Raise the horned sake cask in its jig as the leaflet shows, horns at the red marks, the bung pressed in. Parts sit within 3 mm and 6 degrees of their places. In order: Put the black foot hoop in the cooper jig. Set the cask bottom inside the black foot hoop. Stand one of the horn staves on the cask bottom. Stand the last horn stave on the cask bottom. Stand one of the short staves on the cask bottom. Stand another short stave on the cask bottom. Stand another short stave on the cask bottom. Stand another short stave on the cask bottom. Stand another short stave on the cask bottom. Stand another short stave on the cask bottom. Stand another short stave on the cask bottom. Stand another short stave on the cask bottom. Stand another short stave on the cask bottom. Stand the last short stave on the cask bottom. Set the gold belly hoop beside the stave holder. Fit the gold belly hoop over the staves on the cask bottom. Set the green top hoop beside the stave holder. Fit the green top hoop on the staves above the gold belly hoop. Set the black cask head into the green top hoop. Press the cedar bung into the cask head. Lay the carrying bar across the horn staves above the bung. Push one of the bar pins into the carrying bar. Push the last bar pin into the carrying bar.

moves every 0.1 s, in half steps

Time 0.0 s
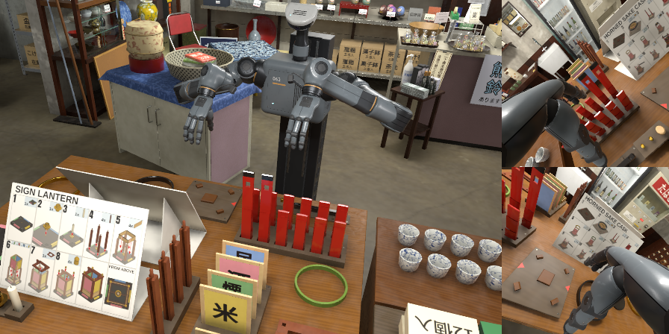C532 R462682595501600500459500409096t517487622i529606624m506607625r482607621e435677688 L542659554500600499541501591096t517513622i529394623m506393625r482393621e633655588

hold
R500496500 L500496500
R500488500e500490500 L500488500e500490500
R500478500e501478502 L500478500e500478500
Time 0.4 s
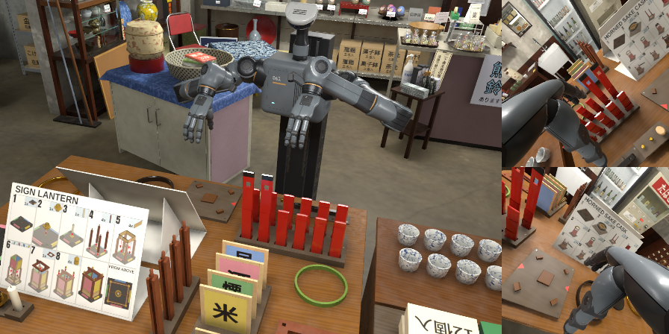C532 R462680595501600500459500409096t517487622i529606624m506607625r482607621e435676688 L542657554500600499541501591096t517513622i529394623m506393625r482393621e633654588

R501468502e501466502 L501468502e503466501
R501460502e498458501 L501460502e503458501
R500450500e498456496 L500450500e497456499
R500448500e500456496 L500448500e495456498
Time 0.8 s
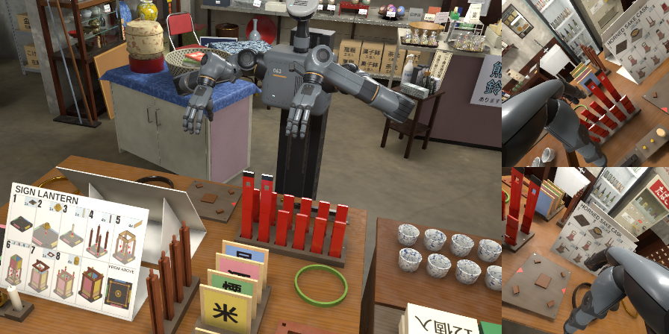C532 R462670595501600500459500409096t517487622i529606624m506607625r482607621e434668688 L542648554500600499541501591096t517513622i529394623m506393625r482393621e633646588

R500452500e501456497 L500450500e497456499
R500456500e500456500 L500456500e500456500
R500458500e500456500 L501458502e503456501
R500458500e500456500 L501458502e503456501
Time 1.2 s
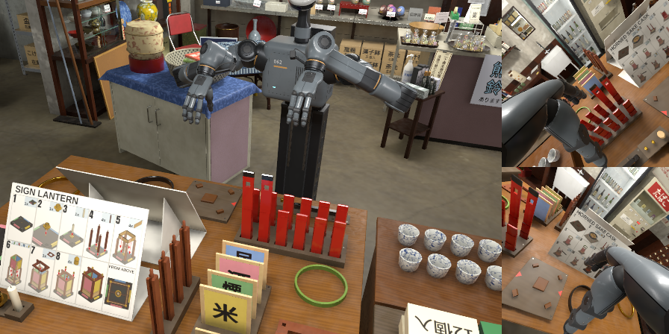C532 R462660595501600500459500409096t517487622i529606624m506607625r482607621e434658688 L543638554500600499541501591096t517513622i529394623m506393625r482393621e633636588

R500456500e500456500 L500456500e500458500
R500456500e500456500 L500458500e500458500
R501456502e500456500 L500458500e500456500
R501458502e500458500 L500458500e500458500
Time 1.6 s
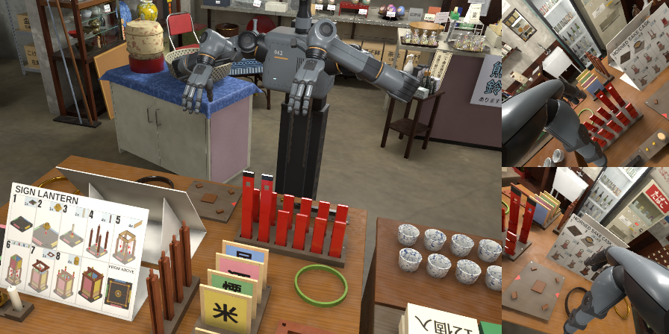C532 R462651595501600500459500409096t517487622i529606624m506607625r482607621e434649688 L542629554500600499541501591096t517513622i529394623m506393625r482393621e633627588

R500458500e500460500 L500456500e500458500
R500458500e500460500 L500458500e500458500
R500460500e500460500 L500460500e500460500
R500462500e501460502 L500462500e500462500
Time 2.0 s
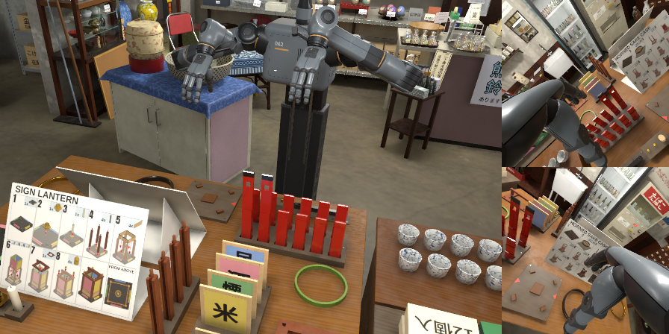C532 R462642595501600500459500409096t517487622i529606624m506607625r482607621e434640688 L542620554500600499541501591096t517513622i529394623m506393625r482393621e632618588

R500458500e500458500 L500458500e500458500
R500458500e500458500 L500458500e500458500
R500460500e500458500 L501460502e500460500
R500464500e500460504 L501464502e503460501
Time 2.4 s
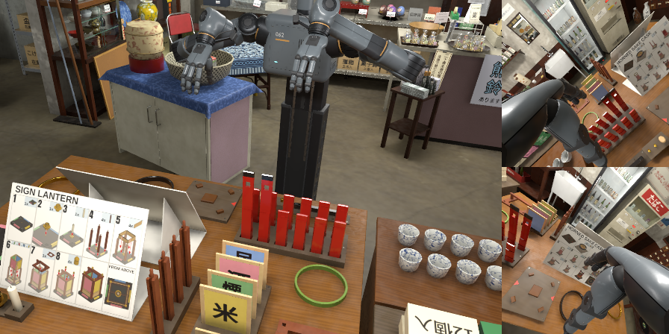C532 R462633595501600500459500409096t517487622i529606624m506607625r482607621e434631688 L542611554500600499541501591096t517513622i529394623m506393625r482393621e632609588

R501474502e501466506 L500472500e505466502
R501486502e500480504 L500486500e502480504
L500496500
hold
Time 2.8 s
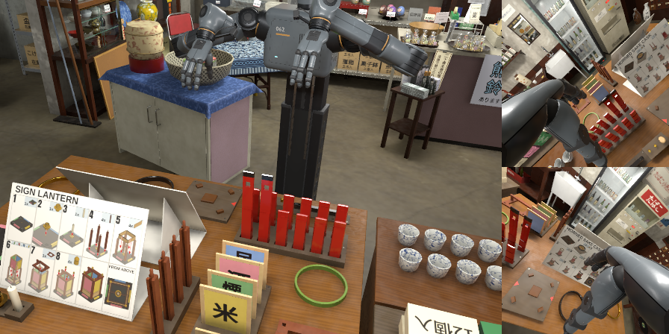C532 R462631595501600500459500409096t517487622i529606623m506607625r482607621e434626689 L542608554500600499541501591096t517513622i529394623m506393625r482393621e633604588

R499498498
hold
hold
hold
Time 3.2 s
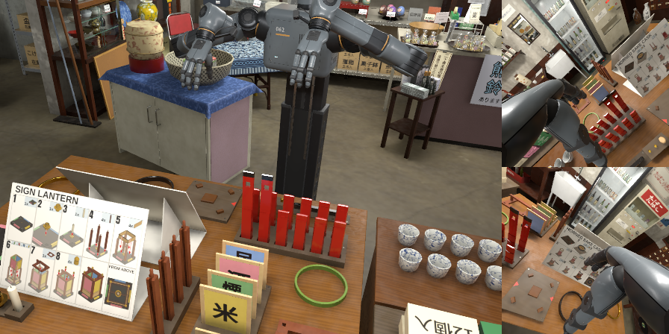C532 R462631595501600500459500409096t517487622i529606623m506607625r482607621e434626688 L542608554500600499541501591096t517513622i529394623m506393625r482393621e633604588

Rr500495501
Rr502473499
Rr505441478
Rr504441453
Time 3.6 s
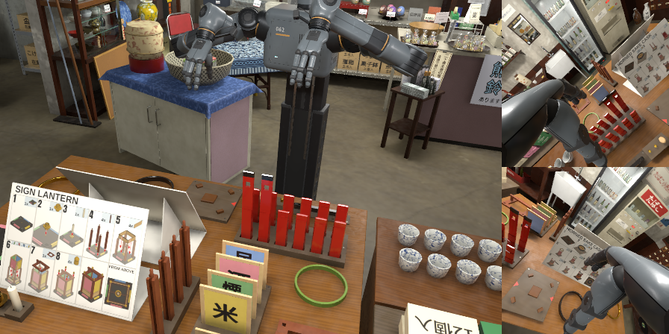C532 R462631595501600500459500409096t517487622i529606623m506607625r486562612e434626688 L542608554500600499541501591096t517513622i529394623m506393625r482393621e633604588

Rr502464448
hold
hold
hold
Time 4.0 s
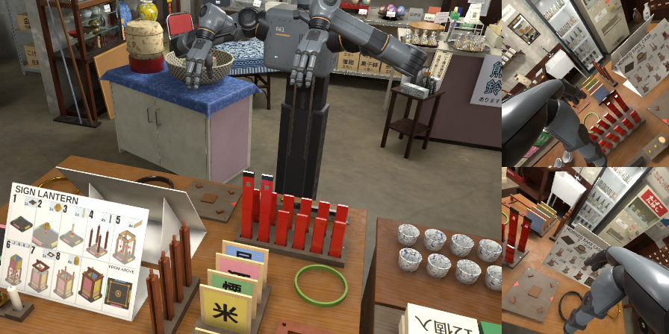C532 R462630595501600500459500409096t517487622i529606623m506607625r487540567e434626688 L542608554500600499541501591096t517513622i529394623m506393625r482393621e633604588

R492516501t500504501i500496501m500496500
R483538501t500510502i499491501m500490500
R467572499t500513502i499489501m500488500
R456600499t500512501i499488500m500488500
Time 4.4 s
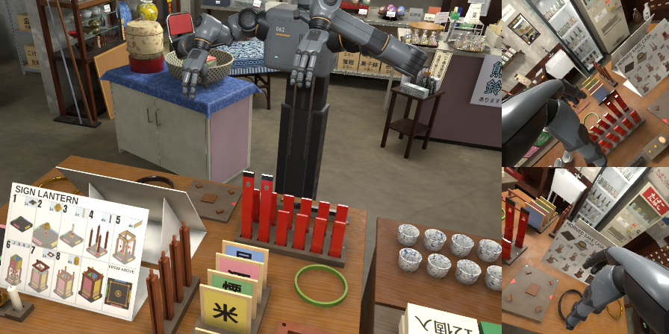C532 R457642594501600500459501409083t517497624i528595625m506597625r487540567e435629693 L543608554500600499541501591096t517513622i529394623m506393625r482393621e633604588

R450616500t500508500i499488500m500488500
R446620501498502501500i499489500m500488500
R447622503498504501500i499488500m500488500
R447622503498504501500t500502498i499488500m500488500
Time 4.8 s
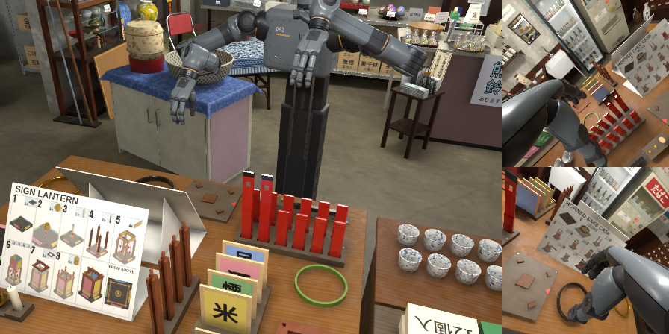C532 R446668595501600500457500410061t517503624i527581625m506582625r487540567e438636704 L542608554500600499541501591096t517513622i529394623m506393625r482393621e633604588

R450624504t500508499i499488500m500488500
R450624506496504502500t500511500i499488500m500488500
R450624510491514504500t500512500i499494500m500489500
R452624514486522508500t500512500i499494500m500495500e539550525
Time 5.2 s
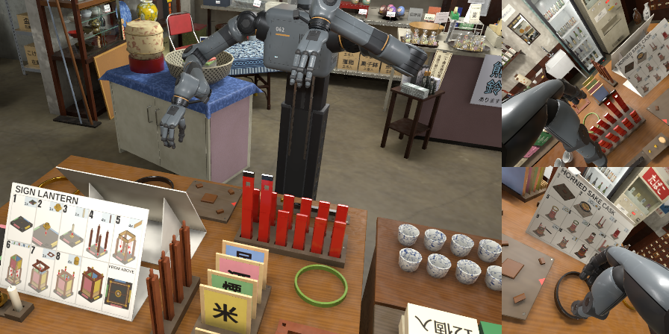C532 R434695597499600496451496413036t517515624i525569625m506568625r487540567e443644710 L542608554500600499541501591096t517513622i529394623m506393625r482393621e633604588

R454624515485528511500t500511500m500496500e549558518
R460622513485528511500t500511500e558564508
R468612511489520509500t500503499i500496499m500496499r500500499e554556499
R477596508493512505500t501513497i499492498m500492497r500500497e543542493
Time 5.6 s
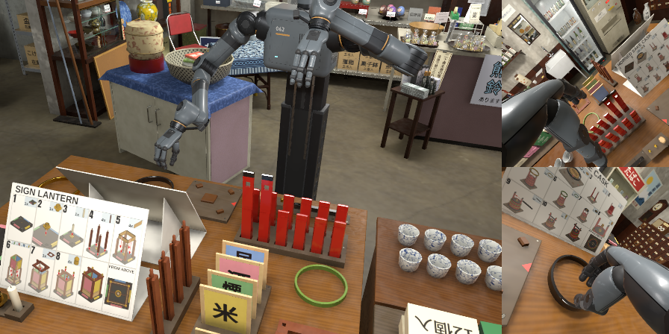C532 R426720600491599489438486423022t517525623i525564624m506564624r487540567e453656712 L542608554500600499541501591096t517513622i529394623m506393625r482393621e633604588

R486566504t500503500i500500499m500501500r500499500e528526490
R496538500t500507499i500498499m500498499r500500499e517514493
R500514500t501514496i500495498m500495498r500500498e507506497
R500504500t500499501i500502501m500501501r500500501e502502499
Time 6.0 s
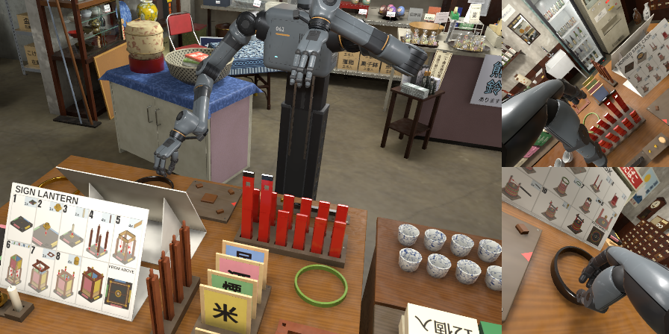C532 R425728600490599488437485424005t518537621i525559623m506559622r487540564e457660710 L542608554500600499541501591096t517513622i529394623m506393625r482393621e633604588

Rt499495502m500504502
Rt499490503r500500502
Ri500503501
hold
R500498500
hold
